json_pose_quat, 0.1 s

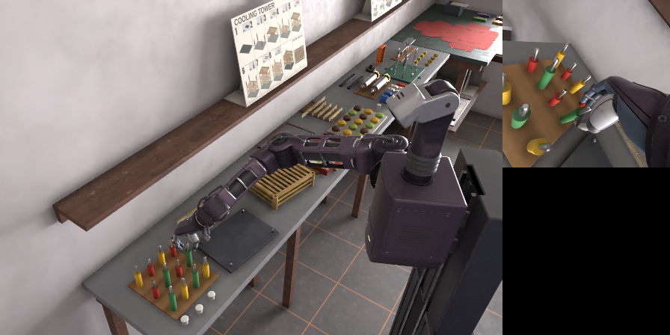R 617 -93 87, -1 0 -100, 99 -13 -1, 28, tips 12 19 104, 20 59 105, 5 60 105, -8 34 55, -18 33 50. Base. Camera 308 771 1090, 10 -78 -61, -99 -14 1
{"arm": {"position": [0.617, -0.093, 0.087], "rotation": [0.002, -0.753, -0.659, 0.002], "gripper": 0.028, "thumb": [0.012, 0.019, 0.104], "index": [0.020, 0.059, 0.105], "middle": [0.005, 0.060, 0.105], "ring": [-0.008, 0.034, 0.055], "little": [-0.018, 0.033, 0.050]}, "base": [0.000, 0.000, 0.000]}

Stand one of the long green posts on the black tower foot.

{"arm": {"position": [0.616, -0.093, 0.069], "rotation": [0.002, -0.753, -0.658, 0.001], "ring": [-0.008, 0.034, 0.056], "little": [-0.018, 0.032, 0.050]}}
